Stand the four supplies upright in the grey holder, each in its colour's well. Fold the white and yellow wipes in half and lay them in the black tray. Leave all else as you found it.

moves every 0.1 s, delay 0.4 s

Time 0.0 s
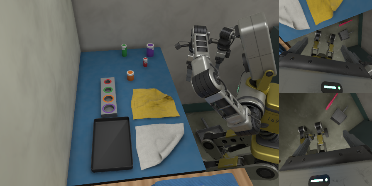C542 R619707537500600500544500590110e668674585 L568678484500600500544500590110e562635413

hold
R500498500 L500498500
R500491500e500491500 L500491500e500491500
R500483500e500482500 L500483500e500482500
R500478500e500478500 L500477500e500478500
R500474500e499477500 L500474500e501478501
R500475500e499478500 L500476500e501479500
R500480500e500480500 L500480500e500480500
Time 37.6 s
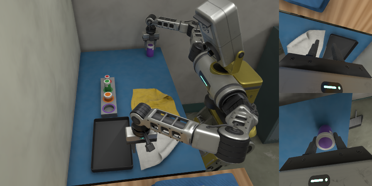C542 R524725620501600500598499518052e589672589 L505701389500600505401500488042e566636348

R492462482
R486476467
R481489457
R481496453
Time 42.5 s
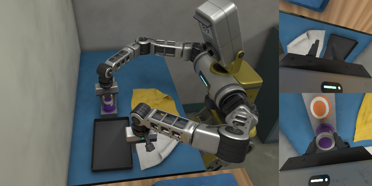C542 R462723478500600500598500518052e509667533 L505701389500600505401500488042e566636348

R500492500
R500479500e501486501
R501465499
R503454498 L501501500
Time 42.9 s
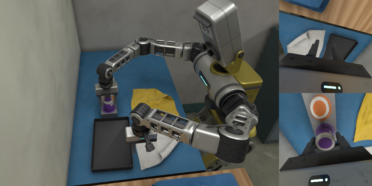C542 R462723478500600500598500518066e509668533 L505701389500600505401500488042e566636348

R514460491500501499494 L502503501
R530480480499502499500 L505505503
R540496473498502500494 L507507504
R543503471 L508507504
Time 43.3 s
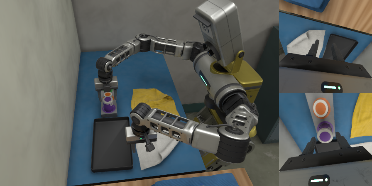C542 R463715478500600500598500518066e509663533 L505701389500600505401500488042e566636348

R544506470499501499495 L508507504
R545507470498502499500 L507508503
R543508471498502499495 L507510503
R541512472498502499500 L507514504
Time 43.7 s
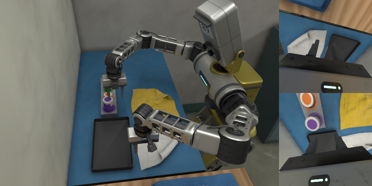C542 R476704469500600498599501516054e509658533 L507703390500600505401500488042e566637348

R534521476 L506522504
R523531482 L504532504e494518496
R512535489 L501535504
R505531495499500500500 L500531503
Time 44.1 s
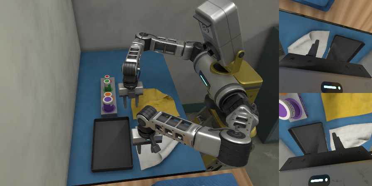C542 R496708455500600496599500513044e508659529 L510707392499600505401500488042e567638346

R501522499499500500497e499508499 L500522502
R500511500500500500497 L500511501
R500504499 L500504500
hold
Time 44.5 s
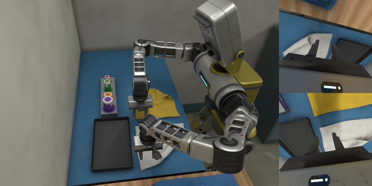C542 R505721448501600495599500513044e507665523 L512721393500600505401500488042e565644345

R499500500
hold
hold
hold
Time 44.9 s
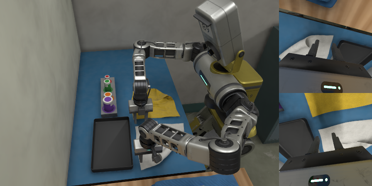C542 R505726448501600495599500512041e507667523 L512726394500600505401500488042e563646346

hold
R500509500500501500500 L498509500
R500518499 L497519500500501500500
R500523498500501500500 L498523500e494516500
R501522498 L499521500500501500500e496519498
R501518499 L499518499
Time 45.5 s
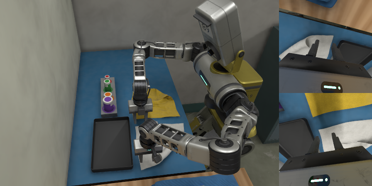C542 R505725448501600495599500512041e507667523 L512725394500600505401500488042e563646346

R500513500 L499513500
R500507501 L500507500
hold
hold
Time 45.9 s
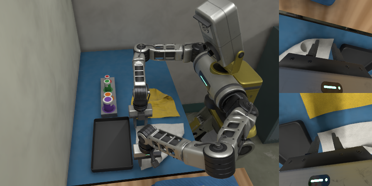C542 R505734448501600495599500511041e507672522 L511734394500600505401501489042e560652346

hold
hold
R497503500500501500490 L498503500500500500490
R495502500500501500490 L496502500500500500490
R494502500500500500490 L495502500500500500490
